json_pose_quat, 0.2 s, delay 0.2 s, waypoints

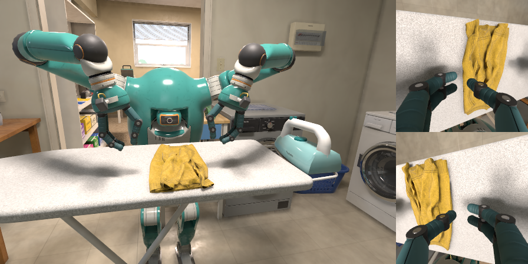R 529 -153 974, 1 27 -96, -6 -96 -27, 18, tips 0 -18 146, 12 17 147, -12 17 147. L 527 105 978, -2 -35 -94, -7 -94 35, 16, tips 0 17 145, 12 -16 146, -12 -16 147. Camera 1115 -94 1165, -94 22 -28, 22 98 2
{"right": {"position": [0.529, -0.153, 0.974], "rotation": [0.137, -0.990, 0.029, -0.001], "gripper": 0.018, "thumb": [0.000, -0.018, 0.146], "index": [0.012, 0.017, 0.147], "middle": [-0.012, 0.017, 0.147]}, "left": {"position": [0.527, 0.105, 0.978], "rotation": [0.176, 0.984, -0.034, -0.002], "gripper": 0.016, "thumb": [0.000, 0.017, 0.145], "index": [0.012, -0.016, 0.146], "middle": [-0.012, -0.016, 0.147]}}

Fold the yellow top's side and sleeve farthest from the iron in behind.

{"right": {"position": [0.526, -0.147, 0.973], "rotation": [0.136, -0.990, 0.029, 0.001], "gripper": 0.017}, "left": {"position": [0.528, 0.103, 0.977], "rotation": [0.168, 0.985, -0.034, -0.005], "gripper": 0.029, "thumb": [0.000, 0.026, 0.145], "index": [0.012, -0.024, 0.146], "middle": [-0.012, -0.025, 0.147]}}
